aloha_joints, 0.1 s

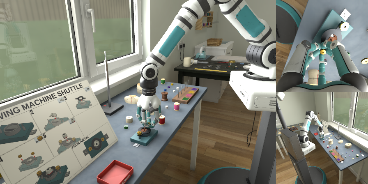R joints -20 38 105 0 38 60, 553 178 51, 0 -1 -100, 76 -65 0, 20, tips 0 -18 146, 12 -12 144, 14 11 145, -11 14 146, -12 -5 143. Torso joints 637. Base. Camera 433 965 506, 20 -92 -35, -98 -20 -3
[-0.347, 0.658, 1.827, -0.005, 0.660, 1.054, 0.13, 0.000, -0.018, 0.146, 0.012, -0.012, 0.144, 0.014, 0.011, 0.145, -0.011, 0.014, 0.146, -0.012, -0.005, 0.143, 0.637, 0.000, 0.000, 0.000]

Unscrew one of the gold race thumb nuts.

[-0.343, 0.662, 1.820, -0.007, 0.658, 1.515, 0.13, 0.000, -0.018, 0.146, 0.019, 0.007, 0.144, 0.012, 0.015, 0.147, -0.011, 0.014, 0.146, -0.012, -0.004, 0.143, 0.637, 0.000, 0.000, 0.000]
